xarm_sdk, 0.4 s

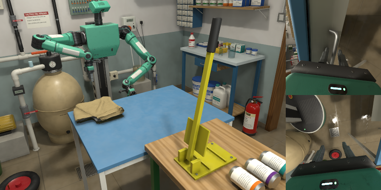R 387 -237 936, 0 0 -100, 100 0 0, 60. L 641 51 728, 82 2 -57, -57 1 -82, 31. Base. Camera 2234 -698 1586, -81 42 -41, 48 88 -5
right.set_servo_cartesian([387.2, -236.9, 936.1, -179.8, 0.2, 89.8])
right.set_gripper_position(467)
left.set_servo_cartesian([640.5, 51.5, 728.1, -124.9, 0.8, -89.5])
left.set_gripper_position(239)
base.move(0.0, 0.0, 0.0)

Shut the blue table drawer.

right.set_servo_cartesian([386.3, -236.6, 936.7, -179.9, 0.2, 89.7])
left.set_servo_cartesian([637.1, 51.5, 730.1, -124.7, 1.1, -89.7])
left.set_gripper_position(246)
base.move(0.2, 0.0, 0.0)
